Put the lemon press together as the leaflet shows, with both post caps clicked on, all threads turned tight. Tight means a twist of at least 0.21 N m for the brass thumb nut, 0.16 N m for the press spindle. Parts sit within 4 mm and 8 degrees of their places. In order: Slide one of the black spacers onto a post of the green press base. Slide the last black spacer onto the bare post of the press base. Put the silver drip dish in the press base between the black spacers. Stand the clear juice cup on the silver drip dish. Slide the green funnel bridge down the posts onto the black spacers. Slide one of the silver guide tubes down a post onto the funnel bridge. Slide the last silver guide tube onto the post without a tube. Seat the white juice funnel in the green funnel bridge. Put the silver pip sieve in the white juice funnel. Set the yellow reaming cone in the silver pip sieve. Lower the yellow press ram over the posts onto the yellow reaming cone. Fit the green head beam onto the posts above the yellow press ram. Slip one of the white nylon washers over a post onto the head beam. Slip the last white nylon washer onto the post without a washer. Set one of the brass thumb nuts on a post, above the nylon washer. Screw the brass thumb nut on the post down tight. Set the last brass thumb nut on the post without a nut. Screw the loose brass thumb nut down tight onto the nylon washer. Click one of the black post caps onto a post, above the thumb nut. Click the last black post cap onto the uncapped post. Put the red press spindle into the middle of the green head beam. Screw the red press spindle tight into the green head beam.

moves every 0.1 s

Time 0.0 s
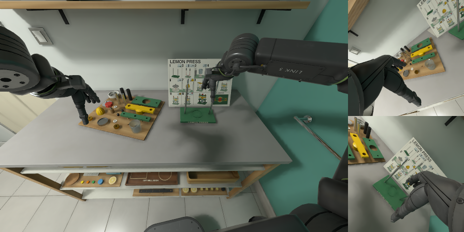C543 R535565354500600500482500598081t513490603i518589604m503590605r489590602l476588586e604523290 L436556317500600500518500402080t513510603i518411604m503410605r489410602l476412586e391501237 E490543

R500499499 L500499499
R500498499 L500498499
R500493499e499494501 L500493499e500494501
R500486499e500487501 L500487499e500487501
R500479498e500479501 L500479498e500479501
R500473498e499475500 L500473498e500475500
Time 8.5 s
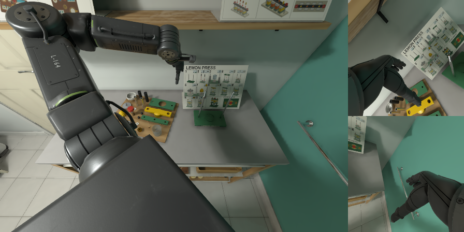C552 R625562266500600500575500567081t513490603i518589604m503590605r489590602l476588586e606520174 L503580372504600502480503402080t513510603i518411604m503410605r489410602l476412586e424523331 E548552

L463574511498483503500e488554508
L476567501498487503500e494551508
L486555495499491503500e498545507
L493540492499495502500e500536505
L497524493500497501500
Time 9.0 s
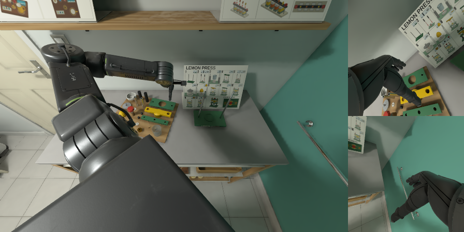C552 R625562266500600500575500567081t513490603i518589604m503590605r489590602l476588586e606520174 L495606373500600500495500400080t513510603i518411604m503410605r489410602l476412586e420543334 E548552

hold
L499503498
hold
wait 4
L499499498
hold
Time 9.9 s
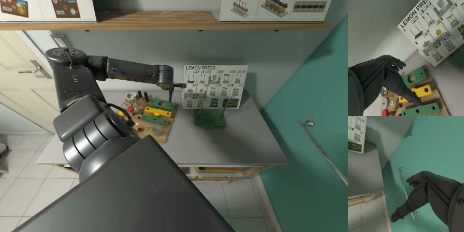C552 R625562266500600500575500567081t513490603i518589604m503590605r489590602l476588586e606520174 L495608373500600500496500400080t513510603i518411604m503410605r489410602l476412586e421546334 E548552

L499499498
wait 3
Lr500502500
Li501500500m501500500r500521501l501508504
Li502500500r501546487l503534504
Lm502500500r502550465l506553486
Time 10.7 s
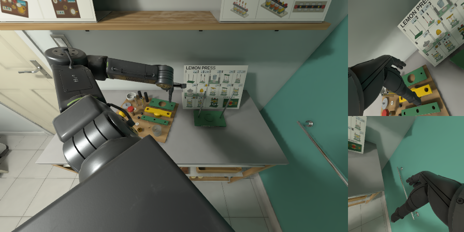C552 R625562266500600500575500567081t513490603i518589604m503590605r489590602l476588586e606520174 L495608372500600500496500400080t513510603i518411604m504410605r490422603l477417588e420546334 E548552

Lr502534454l505544465
Lr501512467l502522463
Ll500503477
Lr500500496l500500493
L497500501t500499500m500501500
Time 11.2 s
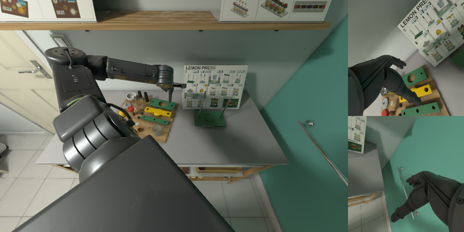C552 R625562266500600500575500567081t513490603i518589604m503590605r489590602l476588586e606520174 L495608372500600500496500400080t513511603i520411604m505410605r491467557l482468552e420546334 E548552

L488503509l501500498
L478508520
L467514530
L460519536t500493501i500506501m500503500
L456521539t500487501i500512501m500509500
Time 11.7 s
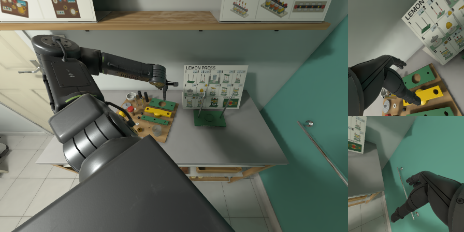C552 R624562266500600500575500567081t513490603i518589604m503590605r489590602l476588586e606520174 L485613382500600500496500400080t513508604i520412605m505412605r492466556l482468551e419537332 E548552

L454522540t500485501i500514501m500512500
L453522540t500487500i500512500m500512500
L452521540t500488500i500511500m500512500
L452521540t500493500i500510500m500512500
L451521539t500495500i500505500m500505500
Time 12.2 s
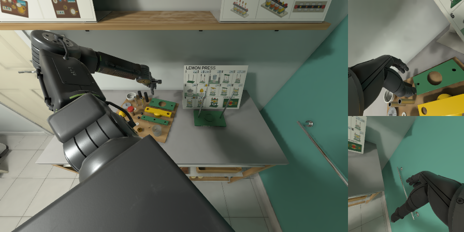C552 R625562266500600500575500567081t513490603i518589604m503590605r489590602l476588586e606520174 L464623400500600499496499400044t513488604i520432606m505430605r492466556l482468551e419537332 E548552

L453521537i500503500m500505500
L457521532501500501500t500496500m500501500r500500499
L469521522t500490499i500505499m500504499r500500498l500500498
L482520512t500499500i500502500m500501500r500499500l500500499
L492513505t500502500i500499500m500501500r500500501
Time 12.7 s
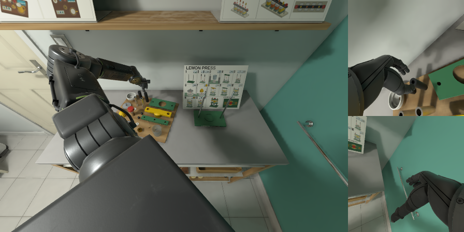C552 R625562266500600500575500567081t513490603i518589604m503590605r489590602l476588586e606520174 L448632413500600499496499400032t513481604i520438605m505435605r492466554l482468549e420546333 E548552

Lr500500501l500500501
Lt500503500
hold
hold
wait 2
L501499498
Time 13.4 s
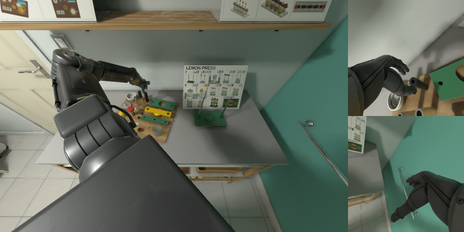C552 R625562266500600500575500567081t513490603i518589604m503590605r489590602l476588586e606520174 L447634414500600500496500400038t513486604i520435605m505435605r492466556l482468550e420548334 E548552

hold
L501498498
hold
hold
L500499499
hold
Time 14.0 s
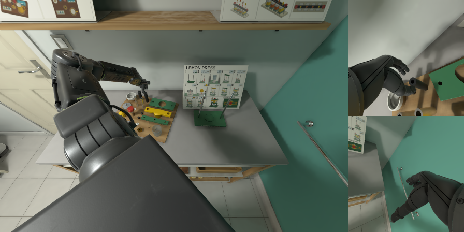C552 R625562266500600500575500567081t513490603i518589604m503590605r489590602l476588586e606520174 L448634414500600500496500400038t513486604i520435605m505435605r492466556l482468550e420548334 E548552

L500502498
L499506498
L499511497
L499515498t500499500i500501500
L499516498t500494500i500506500m500506500
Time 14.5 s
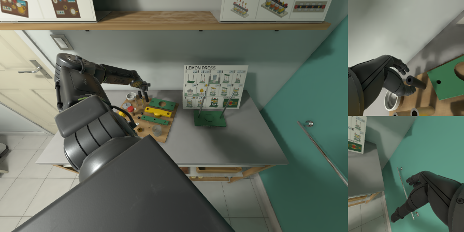C552 R625562266500600500575500567081t513490603i518589604m503590605r489590602l476588586e606520174 L448638414500600500496500400037t513486604i520436605m505435605r492466556l482468550e420551334 E548552

L499514499t500488500i500512500m500511500
L500511498t500488500i500512500m500512500
L500507499t500498500i500501500m500501500
Lt501493498i500503499m500503499r500500499l500499499
L500501499t501486495i499506497m500506497r500500497l501500498
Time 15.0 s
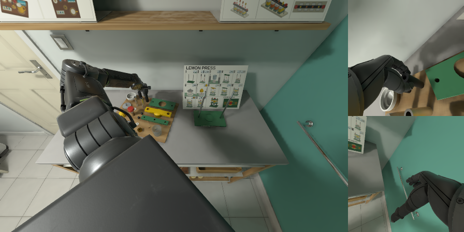C552 R625562266500600500575500567081t513490603i518589604m503590605r489590602l476588586e606520174 L447642414500600500496500400018t513475604i520445605m505444605r492466555l482467550e421555334 E548552

Lt502483494i499509497m499509496
Lt501485495l501500498
L500499498r500500498l501500498
Lm500508497r500500498
Lr500500498l500500498
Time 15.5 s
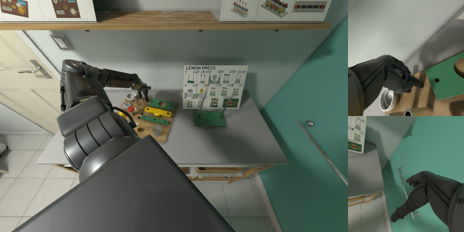C552 R625562266500600500575500567081t513490603i518589604m503590605r489590602l476588586e606520174 L448643414500600500496500400015t513474604i520447605m505445604r492466552l483467547e421556334 E548552

L500492498
L500480498500500499500r500500498l500500498
L507467496500501499500
L519459493500502500500
L534457488500504500500t500486495r500499498l500499499
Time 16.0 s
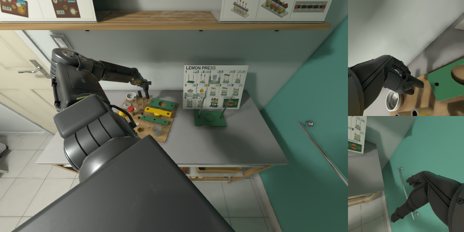C552 R625562266500600500575500567081t513490603i518589604m503590605r489590602l476588586e606520174 L452632412500600500494500400015t513474604i520447605m505445604r492467549l482467545e420548334 E548552

L545459485500505500500
L552463482500506500500
L556466481500506500500
L557468481500506500500
L558469481500507499500
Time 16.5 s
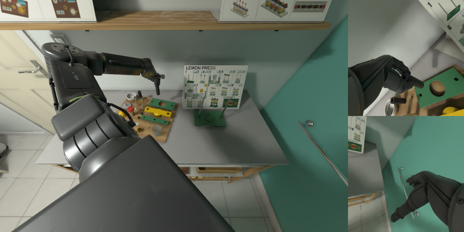C552 R625562266500600500575500567081t513490603i518589604m503590605r489590602l476588586e606520174 L475616405499600500486500401015t513474603i520447604m505445604r492466548l482466544e420543333 E548552

L558471480499507499500
L558472480499508499500
L558473480500508500500
L558473480500508500500
L558473480500508499500e537543515
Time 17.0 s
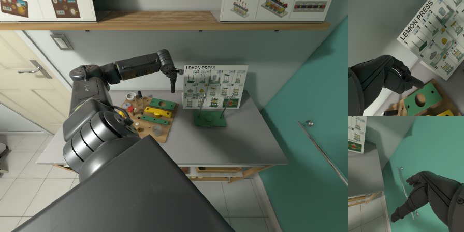C552 R625562266500600500575500567081t513490603i518589604m503590605r489590602l476588586e606520174 L498606398500600500476500403015t513474603i520447604m505445604r492466548l482466544e426561337 E548552

L559474480500508499500e541527517
L560474480500508500500e544511519
L560474479500508500500e543493520
L560475479500508500500e543479520
L559475479501508499500e542470518
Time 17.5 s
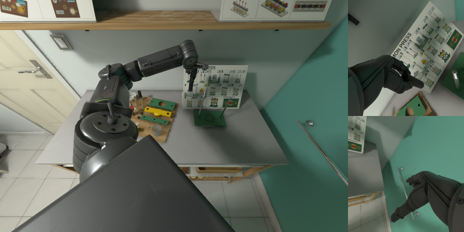C552 R624562266500600500575500567081t513490603i518589604m503590605r489590602l476588586e606520174 L527594388499600499463499407015t513474603i520447604m505445604r492466548l482466544e444564345 E548552

L558475480501507499500e544470515
L558475480500507499500e548471512
L559476479500507499500e549474508
L559476479500507499500e550472505
Re500498501 L559477478500507499500e552468501
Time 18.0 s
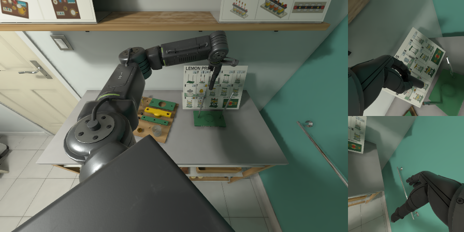C552 R624563266500600500575500567081t513490603i518589604m503590605r489590602l476588586e605520174 L554584379500600499453499412015t513474603i520447604m505445604r492466548l482466544e465552350 E548552

L559479478500506499500e552465496
L558481479501505499500e553464491
L554484480501505499500e551467488
L543492484e541473487
L527502489e528486491
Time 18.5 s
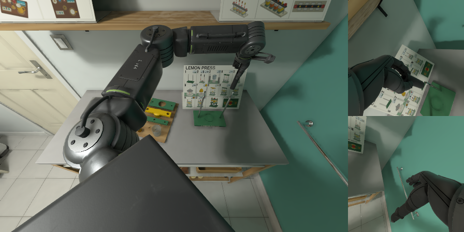C552 R624562266500600500575500567081t513490603i518589604m503590605r489590602l476588586e605520174 L577578371500600500447500415015t513474603i520447604m505445604r492466548l482466544e486537347 E548552

L513507494500501499500e515496495
L504506498
hold
hold
hold
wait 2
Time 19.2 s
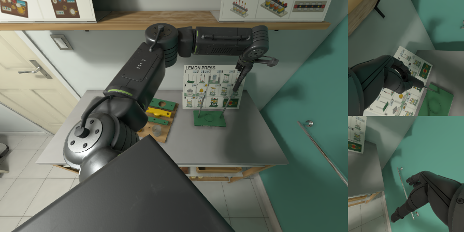C552 R624562266500600500575500567081t513490603i518589604m503590605r489590602l476588586e605520174 L579580370500600500446500416015t513474603i520447604m505445604r492466548l482466544e490536345 E548552

hold
L497500500
hold
hold
L498499499
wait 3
L499500499
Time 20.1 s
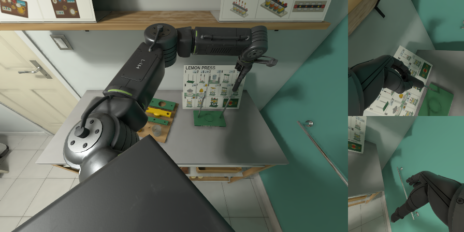C552 R624562266500600500575500567081t513490603i518589604m503590605r489590602l476588586e605520174 L579580370500600500446500416015t513474603i520447604m505445604r492466548l482466544e489536346 E548552

L499502499
L499504499
L499505499
L499505499
L498506499
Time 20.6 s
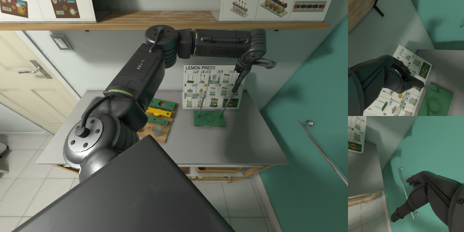C552 R624562266500600500575500567081t513490603i518589604m503590605r489590602l476588586e605520174 L579582370500600500446500416015t513474603i520447604m505445604r492466548l482466544e489537346 E548552

L498506499
L498506499
L499506499501500500500
L499506499
L499506499
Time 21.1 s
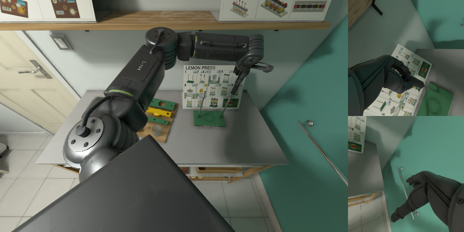C552 R624562266500600500575500567081t513490603i518589604m503590605r489590602l476588586e605520174 L579585370500600501446501416015t513474603i520447604m505445604r492466548l482466544e489538346 E548552

L499506499501500500500
L499506498
L499506498501500500500
L499505498501500500500
L499505499
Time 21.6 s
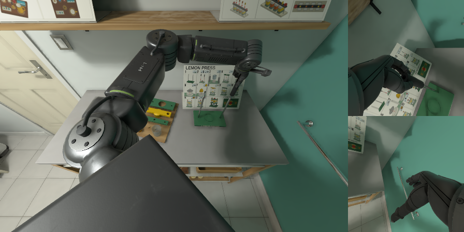C552 R624562266500600500575500567081t513490603i518589604m503590605r489590602l476588586e605520174 L579588370500600502446502416015t513474603i520447604m505445604r492466548l482466544e490539346 E548552

L499506499501500500500
L499506499
L499506499
L498506499
L498506499
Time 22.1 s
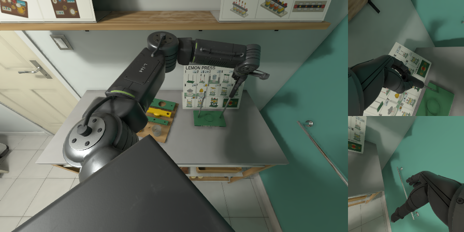C552 R624562266500600500575500567081t513490603i518589604m503590605r489590602l476588586e605520174 L579591370500600503446502416015t513474603i520447604m505445604r492466548l482466544e490541346 E548552

L498506500
L499506500
L499505500
L499503499t499486496r499499499l500499499
hold
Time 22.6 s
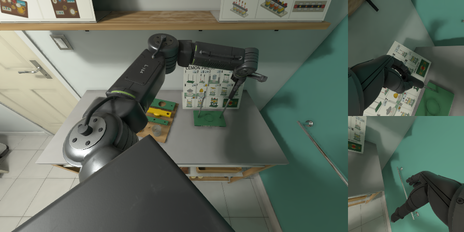C552 R624562266500600500575500567081t513490603i518589604m503590605r489590602l476588586e605520174 L579594370500600503446502416015t512474604i520447604m505445604r492465548l482466543e490542346 E548552

hold
L498501499499500499500
L498508500496500494500t501488496i499505499m500507498r500499499
L497516501493500489500t501489497i499504499m500506498e486512505
Re501502502 L496524501491501485500t502491497i499503499e481517506
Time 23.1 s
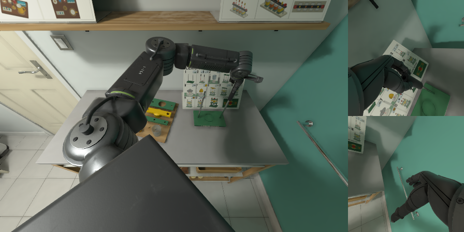C552 R624563266500600500575500567081t513490603i518589604m503590605r489590602l476588586e605520174 L579598370508600497447502415016t511474604i519447605m505445605r491464547l482465543e487545347 E548552

L496530501490501483500t502492498m500506498e480521506
L496536501489500483500m500505498
L497538501490500484500t501492498i500503499
L497541500493500488500t500492498m500504499
L498543499t500493498
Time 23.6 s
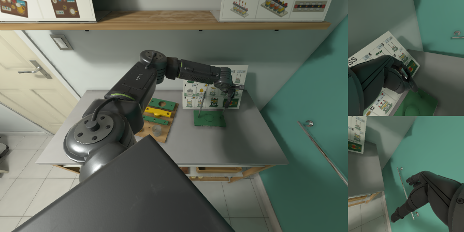C552 R624562266500600500575500567081t513490603i518589604m503590605r489590602l476588586e605520174 L579614370529594484446502416016t512475604i520447605m505445604r491464547l482465543e480555349 E548552

L498544499
L499544499e511520496
L499544499
L499543498
L499535499
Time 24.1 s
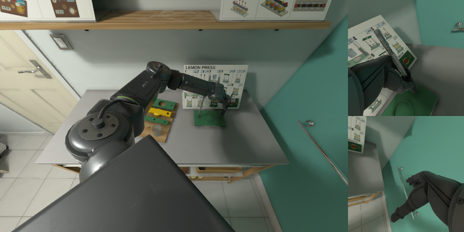C552 R624562266500600500575500567081t513490603i518589604m503590605r489590602l476588586e605520174 L579633370530594483446502416017t512475604i520447605m505445605r491464547l482465543e482564347 E548552

L499527499
L499517499
L499511499
L499506499
L499504499
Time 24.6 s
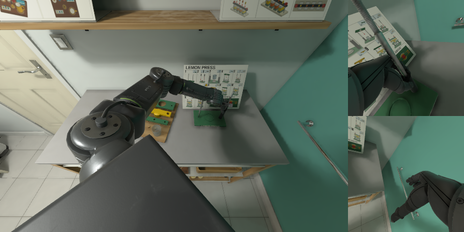C552 R624562266500600500575500567081t513490603i518589604m503590605r489590602l476588586e605520174 L579640370530594483446502416017t512475604i520447605m505445605r491464547l482465543e484569346 E548552

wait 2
L498499499t501495499i499502500m500503499
Lt500498500i500501500m500501500
Lt500501500i500499500m500499500
Lt500502500m500499500
Lt500502500i500498500m500498500
L498496500t500503500i500498500m500498500
